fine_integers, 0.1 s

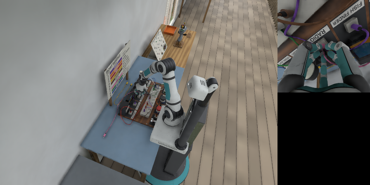R 436 -267 877, 12 0 -99, 99 1 12, 25, tips 0 -21 147, 19 -7 146, 12 16 146, -12 17 147, -19 -6 147. Base. Camera 70 810 2196, 21 -62 -76, -93 -37 4
43642,-26671,87686,21470,21724,1379,2514,0,-2088,14668,1914,-658,14634,1180,1633,14625,-1198,1686,14656,-1941,-614,14666,0,0,0

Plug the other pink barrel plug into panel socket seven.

43629,-26704,88009,21473,21723,1380,2733,0,-2093,14693,2099,-738,14646,1277,1802,14640,-1285,1835,14685,-2128,-664,14709,-13,6,2
